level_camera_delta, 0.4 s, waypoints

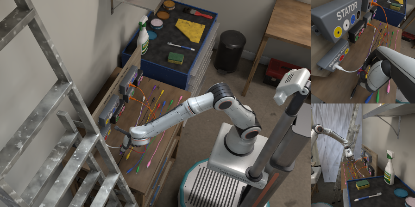R -85 1661 986, -42 89 -16, 28 30 91, 0, tips 25 52 154, 26 78 157, 9 64 89, -14 61 80, -31 60 73. Base. Camera 1737, 4 79 61, 100 -5 0

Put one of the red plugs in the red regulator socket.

R470504523495510501500t501512494i502490495m500500500r500500500l501500500 B500500500
